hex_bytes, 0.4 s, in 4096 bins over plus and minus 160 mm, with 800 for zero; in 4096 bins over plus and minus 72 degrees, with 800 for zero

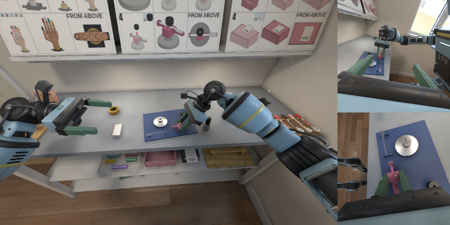R 54 403 342, -55 83 -11, -19 -1 98, 29. L -213 256 258, 99 11 3, 3 -4 -100, 110. Base. Head -1 43. Camera 1210, 0 68 73, 100 0 0

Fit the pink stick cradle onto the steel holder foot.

866801769800800800D69800800800800800800000800800800800800
